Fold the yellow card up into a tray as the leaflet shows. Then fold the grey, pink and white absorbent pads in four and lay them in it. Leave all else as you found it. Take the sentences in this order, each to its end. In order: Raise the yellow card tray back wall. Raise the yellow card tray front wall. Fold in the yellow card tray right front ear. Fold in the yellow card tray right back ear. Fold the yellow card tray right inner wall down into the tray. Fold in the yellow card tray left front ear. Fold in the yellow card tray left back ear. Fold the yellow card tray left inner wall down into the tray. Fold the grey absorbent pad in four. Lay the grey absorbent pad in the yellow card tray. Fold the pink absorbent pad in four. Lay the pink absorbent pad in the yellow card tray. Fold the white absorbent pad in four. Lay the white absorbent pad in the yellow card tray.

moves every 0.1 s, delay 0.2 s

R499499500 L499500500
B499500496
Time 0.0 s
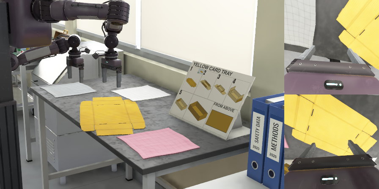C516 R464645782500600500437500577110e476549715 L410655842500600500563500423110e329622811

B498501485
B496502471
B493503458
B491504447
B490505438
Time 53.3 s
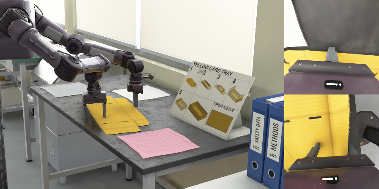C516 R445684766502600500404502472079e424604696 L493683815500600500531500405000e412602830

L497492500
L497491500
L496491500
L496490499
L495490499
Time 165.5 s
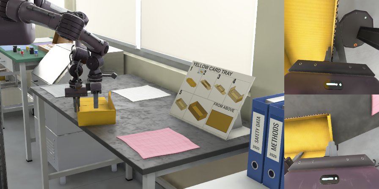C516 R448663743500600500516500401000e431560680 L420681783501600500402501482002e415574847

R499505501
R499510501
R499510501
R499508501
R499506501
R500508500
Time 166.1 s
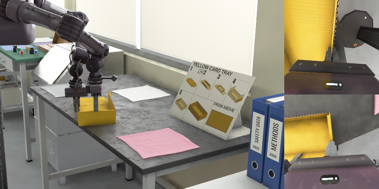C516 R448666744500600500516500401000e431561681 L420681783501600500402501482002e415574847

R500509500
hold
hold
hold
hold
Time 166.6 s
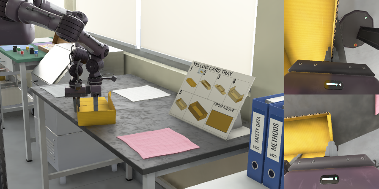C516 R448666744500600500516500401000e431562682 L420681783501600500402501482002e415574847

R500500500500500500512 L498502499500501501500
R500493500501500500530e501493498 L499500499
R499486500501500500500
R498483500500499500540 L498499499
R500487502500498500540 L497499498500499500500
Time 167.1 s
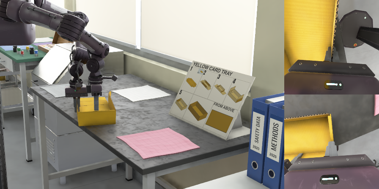C516 R449665744500600500516500401000e431561681 L420681783500600500402500482002e415574848

R505491505500496500540 L498500497500497500500
R511494509500492500540 L499500496500494500500e501500495
R514496512500490500540 L499500495500491500500
R517497514500488500537 L500500492500488500500
R518497515500487500532 L500500490500486500500
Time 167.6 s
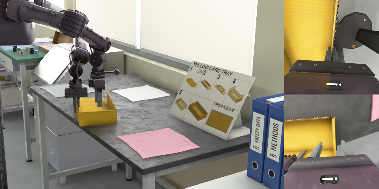C516 R452659746499600500526501403071e433557682 L419681781500600500403500476002e415575846

R516497514500487499500 L500499488500485500500
R514498512500487499500 L501499488500484500500
R512499512500488500500 L502500488500483500500
R510500512500488500500 L503500488500483500500
R508500514500488500500 L503500489500484500500
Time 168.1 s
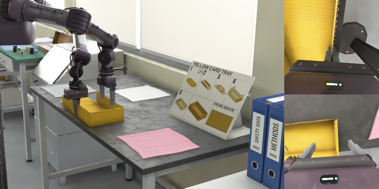C516 R461658754499600500549500413110e437555692 L420681775500600500414500449002e414578842

R507500515500487499500 L504500490500485500500
R505500516500487499500 L504499491500487500500
R503500516500488500500 L503499493501488500500e501501491
R502500515500489500500 L503500495501491500500
R500501515500490500500 L502500497500495500528
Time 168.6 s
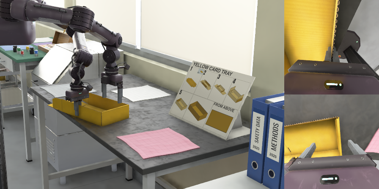C516 R466658762500600500568500427110e439555701 L423681769500600500432500427002e413582837

R497501513500493500500
R495501512500496500500 L499499501500499500540
R492502510 L499499500500500500540
R488502509 L497500501500500500540
R486503508 L490500508500500500532
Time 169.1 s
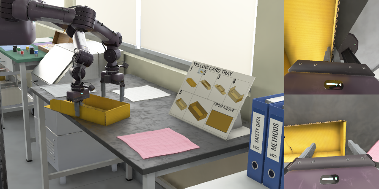C516 R465659769499600500578501437110e440555709 L424681768500600500438500422013e413583835

R485505507 L482500517500500500523
R486507507 L476500524
R488508506 L472500528500500500505
R489513505 L469500530e491498529
R491519503 L469500530500500500504
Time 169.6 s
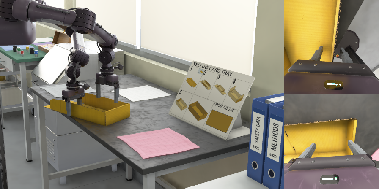C516 R458662773499600500578501437110e440557711 L416681776500600500438500422063e411583843

R493525502 L470500529
R494529502 L472500526500500500503
R495528501 L478500521
R497525500 L483500516
R498520500 L490500508
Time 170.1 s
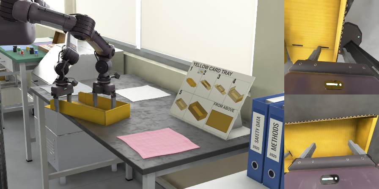C516 R454676775499600500578501437110e438565715 L400681792500600499438500422070e404582859

R499515499
R499510499
R499508499
R499509499
hold
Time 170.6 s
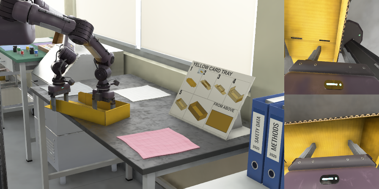C516 R454683775500600500578500437110e436570718 L396681795500600500438500422070e402582864

hold
hold
hold
L501499500
L502499500
hold
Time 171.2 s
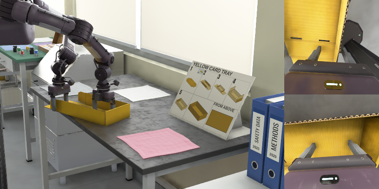C516 R454683775500600500578500437110e436570719 L396681795500600500438500422070e402582864

hold
L500500500
hold
L495500505
L487501514e495495512
L482501520
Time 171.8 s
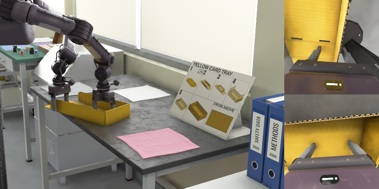C516 R454683775500600500578500437110e436570719 L396681795500600500438500422070e402582864

L483500520
L489500519
L500500517
L510500516
L516500515
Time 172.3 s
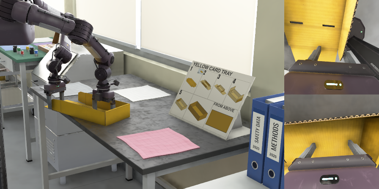C516 R454683775500600500578500437110e436570719 L389682805500600500438500422070e396579873

L521500513
L523500508
L524500501e509494495
L525500495
L525500490
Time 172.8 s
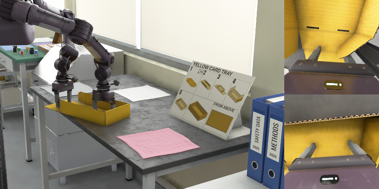C516 R454683775500600500578500437110e436570719 L399682812500600499438500422070e394574878

L523500485
L521499481
L519499478
L516499478
L513500482
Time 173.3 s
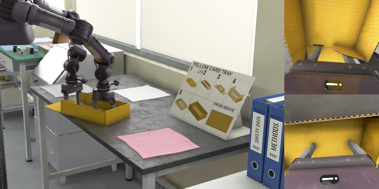C516 R454683775500600500578500437110e436570719 L412682805500600500437500422070e401575870

L504500492
L492499506
L483499517
L479499522e489492520
L478498524e487491521
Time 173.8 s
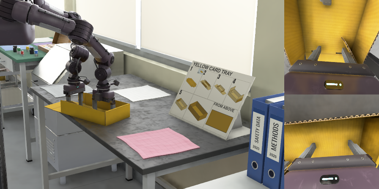C516 R454683775500600500578500437110e436570719 L414681801500600500438500422070e404576865

L479498525
L480499527
L481499528
L484499529
L489499528
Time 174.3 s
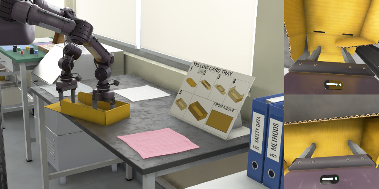C516 R454683775500600500578500437110e436570719 L402680815500600500438500422070e395572878

L496499527
L502499524e487488511
L504500517
L503500508
hold
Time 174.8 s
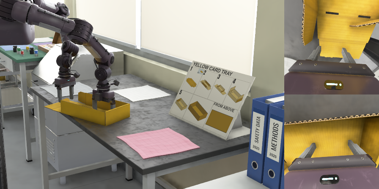C516 R454683775500600500578500437110e436570719 L398680830500600500438500422070e383566889

hold
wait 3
L499500499
hold
hold
hold
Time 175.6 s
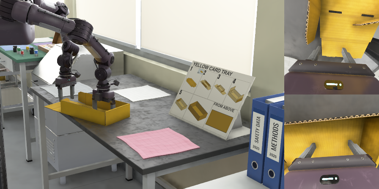C516 R454683775500600500578500437110e436570719 L399680831500600500438500422070e382565890

L506500508
L513500516
L516501515
L516501509
L514501499
L511501489
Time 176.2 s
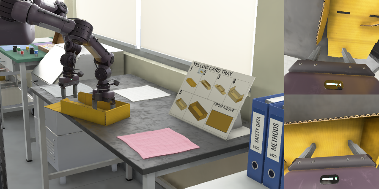C516 R454683775500600500578500437110e436570719 L403680836500600499438500422070e381563891

L508501484
L505501485
L500502487
L495501488
L490501487e507503494
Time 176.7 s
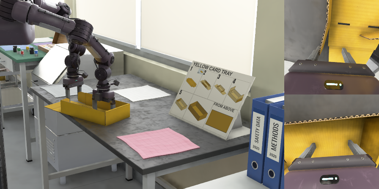C516 R454683775500600500578500437110e436570719 L409681832500600500438500422070e386566887

L488501485
L488500482
L490501478
L493501476
L497500475
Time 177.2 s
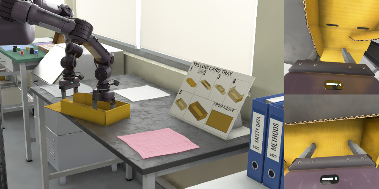C516 R454683775500600500578500437110e436570719 L404681824501600500438500422070e390568884

L504500477
L511500480500500501508
L518500482
L522500482500500500524e518502480
L523500481
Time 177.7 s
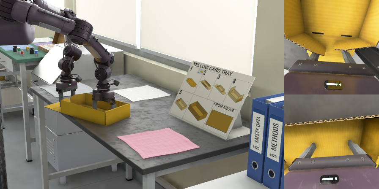C516 R454683775500600500578500437110e436570719 L404682811500600500438500422070e396574876

L524500481500500500540
L523500481
L521499483
L518499486
L513500490
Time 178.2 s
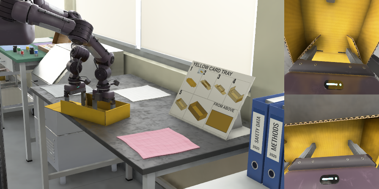C516 R454683775500600500578500437110e436570719 L416682801500600500438500422107e405576865

L509500493
L506500496
L503500498
hold
hold
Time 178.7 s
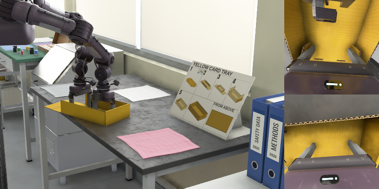C516 R454683775500600500578500437110e436570719 L423682796500600500438500422110e408576860

hold
hold
hold
L500500501
hold
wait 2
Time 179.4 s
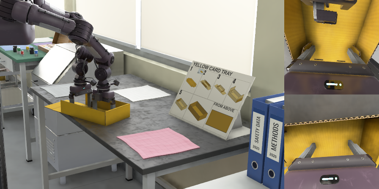C516 R454683775500600500578500437110e436570719 L423682796500600500438500422110e408576859

L489498509500501500490
L478496518500501500490
L473495523500500500490e487493524
L470495525500500500481e485491526
L471495524500501499500
